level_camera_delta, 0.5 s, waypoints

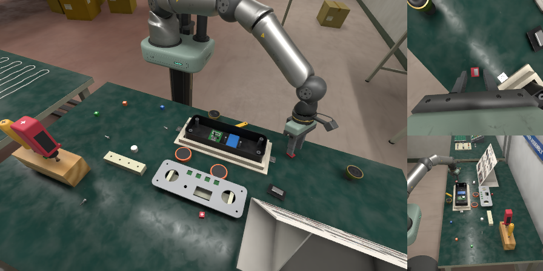R 361 516 403, 14 97 -22, -83 0 -56, 38. Base. Camera 550, 5 76 65, 100 -6 0

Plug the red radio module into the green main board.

R500528501500502500500 B500500500
